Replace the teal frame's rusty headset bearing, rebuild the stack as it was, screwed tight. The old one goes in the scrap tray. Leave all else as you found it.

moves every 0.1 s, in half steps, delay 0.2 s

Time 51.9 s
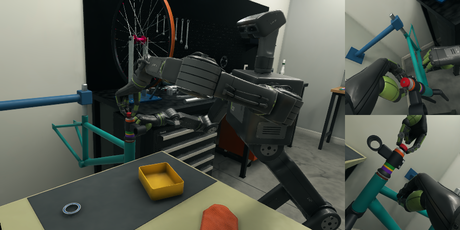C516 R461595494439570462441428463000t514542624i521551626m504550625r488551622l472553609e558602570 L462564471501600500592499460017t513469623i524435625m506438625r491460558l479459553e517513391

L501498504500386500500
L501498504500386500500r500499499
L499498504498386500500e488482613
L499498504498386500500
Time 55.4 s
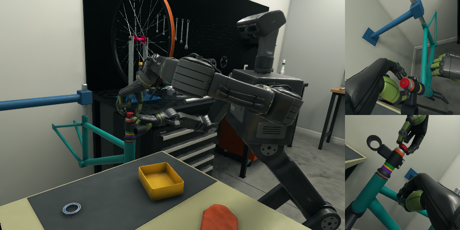C516 R461596494439570462441428463000t515542624i522552626m504550625r488551622l472553609e558602570 L463564472500600499592500461032t515477624i524429625m506430625r490460566l479461560e516517391

Ri500497499 L500500498502586500500
L500498500500588500500e488530516
L500498500500592500500
L502496500500598500500
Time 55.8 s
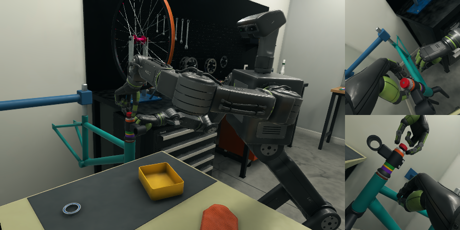C516 R461596494439570462441428463000t515542624i522552626m504550625r488551622l472553609e558602570 L462564471500600500550500413032t515477624i524429625m506430625r490460566l479461560e515526389

L502500500498604500500
L502500500498608502500
L502498502500600502500e479488620
Ri499497499 L502498500500586502500
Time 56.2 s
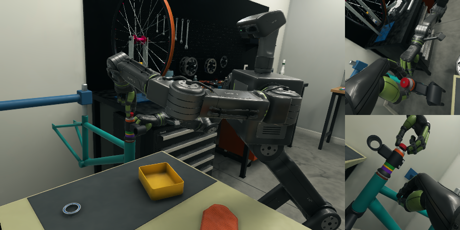C516 R461596494439570462441428463000t515542624i522551626m504550625r488551622l472553609e558602570 L462564471500600500479500402032t515477624i524429625m506430625r490460566l479461560e509530406

L502496498498556502500
hold
L503498496498504502500
hold
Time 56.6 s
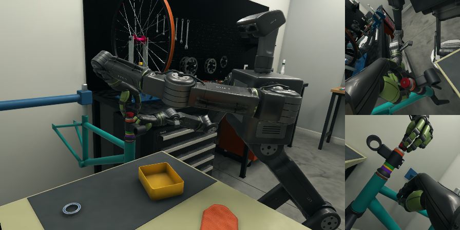C516 R461596495439570462441428463000t515542624i522551626m504550625r488551622l472553609e558602570 L462564472500600501432501426032t515477624i524429625m506430625r490460566l479461560e508527424

L503498496t500499500i500501500m500502500
L503498496t500491500i500510500m500505500
L503498496t500494500
L503498494t500497500i499504500m500505500
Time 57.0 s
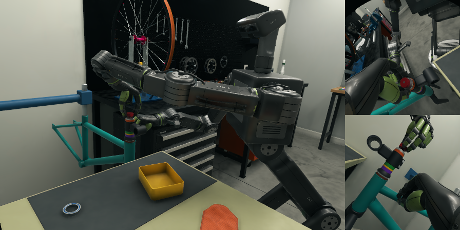C516 R461596494439570462441428463000t515542624i522551626m504550625r488551622l472553609e558602570 L462564472500600500432500427031t515476624i524430625m506431625r490460566l479461560e508527424

Lt500502500i499499500m500505500
L501498496500480500500t501494499i499505499m500502499r500499499
L501498496500454500500t502485496i499510497m500506497r500500497l501500497
L503498494500426500500t502478493i498514496m499510495e509514394
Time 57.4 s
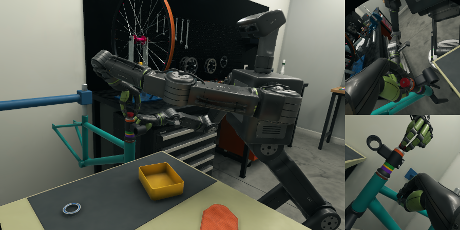C516 R461596495439570462441428463000t515542624i522551626m504550625r488551622l472553609e558602570 L462564472500600500433500425023t515472624i524434626m506435626r490460566l479461560e507528421

L503498496502404500500r500500497
L505498497502396500500t503480493i497514496m500510496r500500497l501500497e531496385
L504498499502398500500
L504498499502402502500t504481494r500500497e532456432
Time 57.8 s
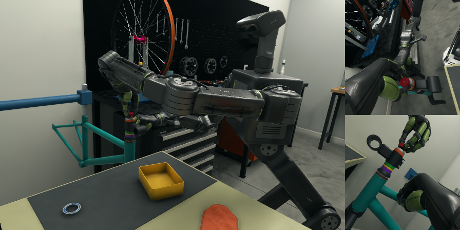C516 R461596494439570462441428463000t515542624i522551626m504550625r488551622l472553609e558602570 L462564471500600499485499401018t514469623i524435626m505437624r491460563l479461557e511529398

L504498499502408502500r500500497l500500498
L504498499502412500500
L502498498502414500500
L502500500502414500500t505480493r499499498l500499498
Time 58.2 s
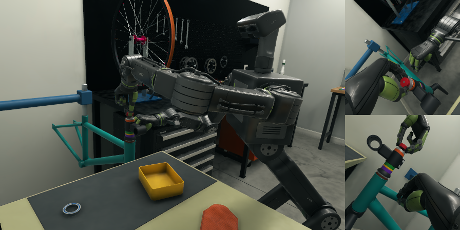C516 R461596494439570462441428463000t515542624i522551626m504550625r488551622l472553609e558602570 L462564471500600499553499415018t513469624i524435626m506437624r491460559l479461554e517520388

L502500500502410500500e494476527
L502500500502400500500t504483495i498512497m499507498
L502500500500392500500t504481494i498513496r500498499l500499499
L500500500500388502500t504479493i498514495m500508497
